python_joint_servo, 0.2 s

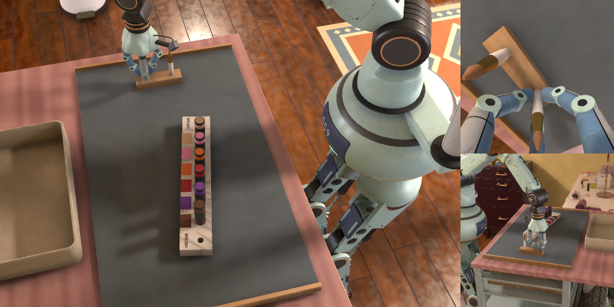R joints 28 47 82 3 48 -55, 514 -279 56, 0 1 -100, 91 42 0, 12, tips 0 -13 147, 12 7 147, -13 8 147. Torso joints 317. Base. Camera 596 783 1073, -18 -58 -79, -96 27 2
arm.servo_j([0.494, 0.815, 1.433, 0.054, 0.833, -0.960])
arm.gripper.move(0.012)
arm.move_thumb(0.000, -0.013, 0.147)
arm.move_index(0.012, 0.007, 0.147)
arm.move_middle(-0.013, 0.008, 0.147)
torso.move(0.317)
base.move(0.000, 0.000, 0.000)

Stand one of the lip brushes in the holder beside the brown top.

arm.servo_j([0.494, 0.813, 1.433, 0.054, 0.835, -0.960])
arm.gripper.move(0.000)
arm.move_thumb(0.000, -0.008, 0.147)
arm.move_index(0.008, 0.004, 0.147)
arm.move_middle(-0.008, 0.005, 0.147)
